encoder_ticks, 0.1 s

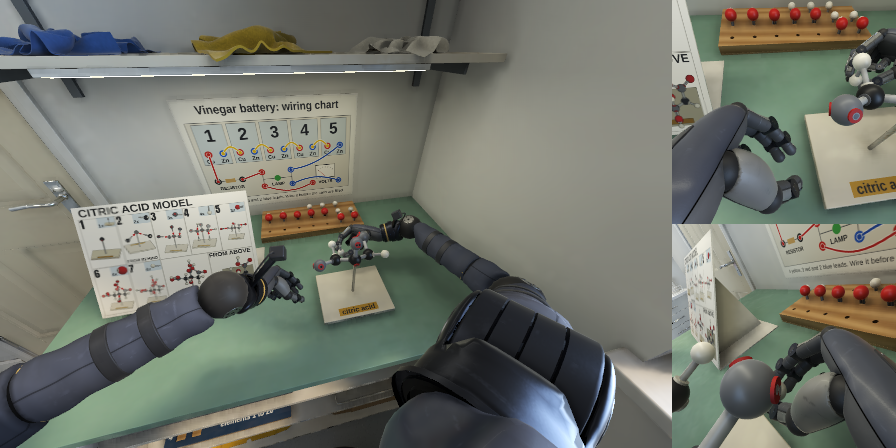R joints -8 57 10 81 128 -60 -18, 476 -409 76, 6 87 -48, 99 0 11, 14, tips 15 30 124, 24 61 125, 6 58 126, -10 43 56, -22 41 51. L joints 76 7 -91 100 52 -54 96, 424 -208 103, -33 -49 -81, -93 33 18, 21, tips 15 -29 124, 24 -65 125, 6 -65 125, -10 -40 66, -21 -39 60. Torso joints 710. Base. Head -42 38. Camera 116 -58 583, 58 -52 -62, -67 -74 0
1959,2691,2161,2975,3508,1362,1843,14,15,30,124,24,61,125,6,58,126,-10,43,56,-22,41,51,2913,2127,1008,3182,2644,1431,3137,21,15,-29,124,24,-65,125,6,-65,125,-10,-40,66,-21,-39,60,710,0,0,2048,1571,2484

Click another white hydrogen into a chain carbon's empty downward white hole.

1781,2643,2296,3035,3545,1377,1803,0,16,39,122,23,56,125,6,54,125,-10,43,56,-21,41,51,2843,2078,990,3143,2577,1493,3170,22,15,-29,124,24,-64,125,6,-66,125,-10,-40,66,-21,-39,60,710,0,0,2048,1572,2484
